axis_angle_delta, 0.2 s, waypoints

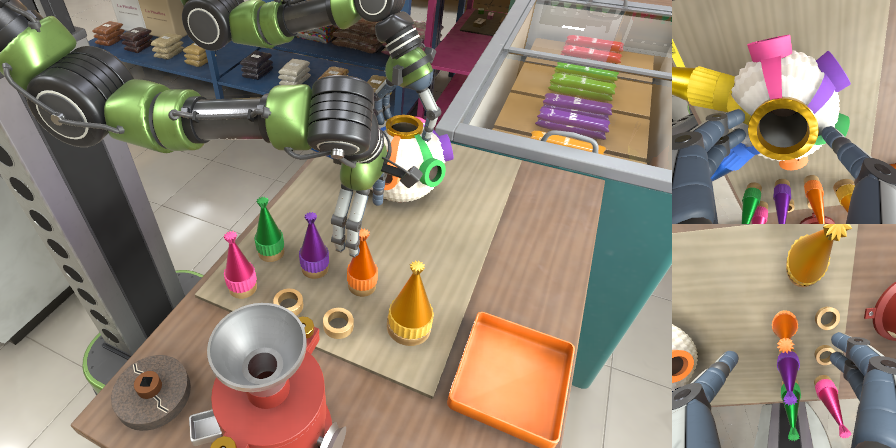R 637 -30 166, 0 0 -100, 0 -100 0, 102, tips 0 -60 145, 12 59 146, -12 59 146. L 599 254 168, 0 0 -100, 96 -27 0, 84, tips 0 51 145, 12 -50 146, -12 -50 146. Base. Camera 858 -540 688, -34 64 -69, 90 44 -3

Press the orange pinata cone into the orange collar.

right position: 0.0 0.0 -7.0; gripper: 7.2; thumb: 0.0 1.7 0.0; index: 0.0 -1.6 0.0; middle: 0.0 -1.6 0.0
left position: -0.1 0.0 0.0; gripper: 6.0; thumb: 0.0 -1.0 0.0; index: 0.0 1.1 0.0; middle: 0.0 1.1 0.0
base: 0.0 0.0 0.0
